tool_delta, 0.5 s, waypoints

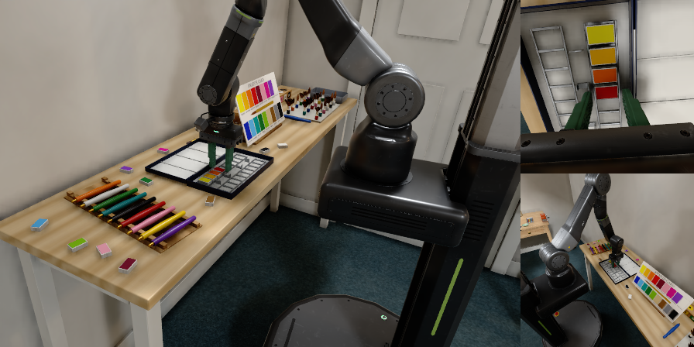R -80 469 971, 0 100 0, -90 0 44, 41. Base. Camera 497, 3 45 89, 100 -7 0

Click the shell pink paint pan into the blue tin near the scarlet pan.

R555501457500500508500
